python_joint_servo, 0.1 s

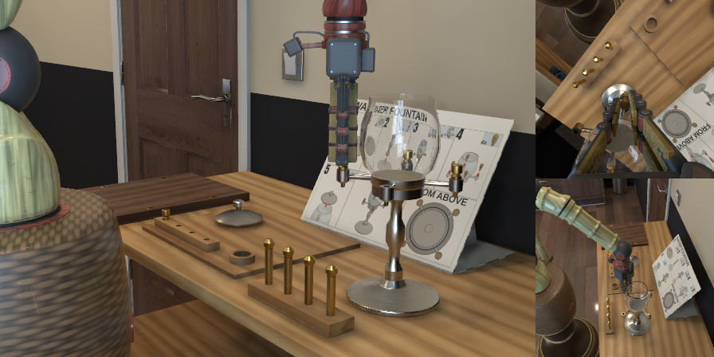R joints -6 4 30 98 0 47 28, 546 56 237, 1 0 -100, 38 93 1, 15. Torso joints 266. Camera 158 -968 446, 24 94 -23, 97 -25 0
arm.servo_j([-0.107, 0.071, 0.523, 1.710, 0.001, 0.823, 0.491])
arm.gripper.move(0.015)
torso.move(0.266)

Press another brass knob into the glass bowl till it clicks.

arm.servo_j([-0.105, 0.075, 0.529, 1.712, 0.002, 0.811, 0.489])
arm.gripper.move(0.000)
